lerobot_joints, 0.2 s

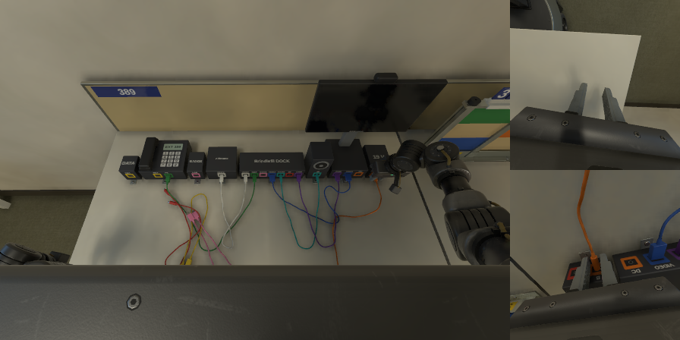R joints 26 32 -12 54 -57 -50 53, 539 -463 42, 18 -1 -98, -1 100 -1, 19. L joints -3 -6 64 108 3 -101 -77, 194 530 76, 0 0 -100, 17 99 0, 30. Torso joints 900. Base. Head 0 60. Camera 117 0 829, 50 0 -87, 0 -100 0
{"right_j1.pos": 26.4, "right_j2.pos": 31.7, "right_j3.pos": -11.9, "right_j4.pos": 53.6, "right_j5.pos": -57.3, "right_j6.pos": -49.6, "right_j7.pos": 53.1, "right_grip.pos": 18, "left_j1.pos": -3.3, "left_j2.pos": -5.7, "left_j3.pos": 63.8, "left_j4.pos": 107.5, "left_j5.pos": 3.3, "left_j6.pos": -100.8, "left_j7.pos": -77.1, "left_grip.pos": 27, "t1.pos": 900.5, "forward.pos": 0.0, "left.pos": 0.0, "turn_left.pos": 0.0, "pan.pos": 0.0, "tilt.pos": 60.0}

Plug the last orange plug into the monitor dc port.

{"right_j1.pos": 29.0, "right_j2.pos": 34.9, "right_j3.pos": -22.1, "right_j4.pos": 53.4, "right_j5.pos": -58.1, "right_j6.pos": -43.1, "right_j7.pos": 60.6, "right_grip.pos": 18, "left_j1.pos": -3.4, "left_j2.pos": -5.7, "left_j3.pos": 63.8, "left_j4.pos": 107.6, "left_j5.pos": 3.3, "left_j6.pos": -100.9, "left_j7.pos": -77.1, "left_grip.pos": 27, "t1.pos": 900.0, "forward.pos": -0.1, "left.pos": 0.0, "turn_left.pos": 0.0, "pan.pos": 0.0, "tilt.pos": 59.8}
